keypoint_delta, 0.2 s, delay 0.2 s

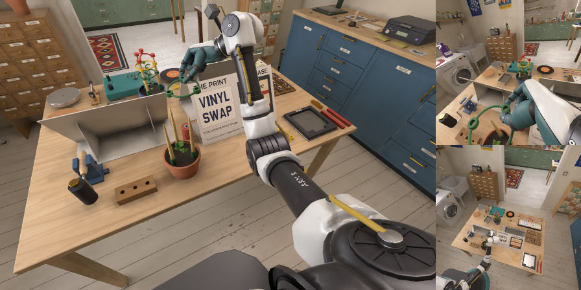R -102 302 555, -59 72 -36, -52 1 86, 9, tips 16 30 125, 15 63 125, 7 44 67, -10 41 61, -22 40 54. Base. Head -27 47. Camera 671, 1 74 67, 100 -1 0

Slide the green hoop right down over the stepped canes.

R447511486522494473522493452t499505499i501495499m500500500r500500500l500500500 B500500500
